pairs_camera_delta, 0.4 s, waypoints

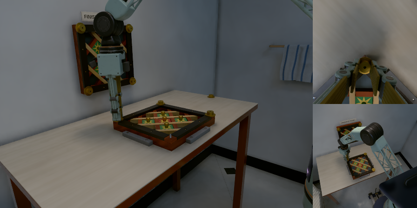R -157 38 889, 4 96 29, 5 -29 95, 26. Base. Camera 359, -3 -96 -29

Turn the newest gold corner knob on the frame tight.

position x=+0 y=+0 z=+0 rotation rx=-0.2 ry=+0.9 rz=+0.7 grip=+11 | base forward=+0 left=+0 turn_left=+0.0
